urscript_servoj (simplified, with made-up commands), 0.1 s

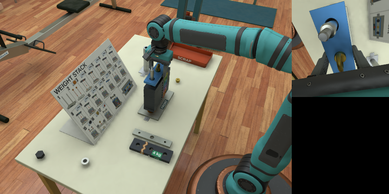R joints -32 -6 107 0 78 78, 516 283 203, 1 1 -100, 72 70 1, 54. Base. Camera -282 629 914, 67 -24 -71, -34 -94 0
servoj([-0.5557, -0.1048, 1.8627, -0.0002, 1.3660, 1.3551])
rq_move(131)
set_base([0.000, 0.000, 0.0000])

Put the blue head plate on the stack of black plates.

servoj([-0.5561, -0.1045, 1.8689, 0.0001, 1.3597, 1.3553])
rq_move(154)
